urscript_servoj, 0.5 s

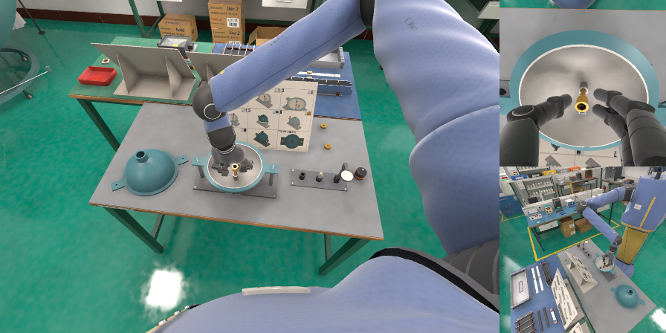R joints 92 21 -120 115 -70 -21 115, 640 -80 118, 18 -12 -97, 38 92 -5, 36, tips 0 -30 176, 15 28 178, -15 29 178. Torso joints 866. Head -13 55. Camera 128 -21 871, 55 -13 -82, -23 -97 0
servoj([1.6064, 0.3704, -2.0978, 2.0095, -1.2249, -0.3668, 2.0087])
rq_move(195)
set_thumb([0.000, -0.030, 0.176])
set_index([0.015, 0.028, 0.178])
set_middle([-0.015, 0.029, 0.178])
set_torso([0.866])
set_head([-0.2329, 0.9615])

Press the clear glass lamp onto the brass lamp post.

servoj([1.6796, 0.4058, -2.1098, 2.1884, -1.2686, -0.5217, 2.0902])
rq_move(211)
set_thumb([0.000, -0.025, 0.176])
set_index([0.015, 0.023, 0.178])
set_middle([-0.015, 0.024, 0.178])
set_torso([0.870])
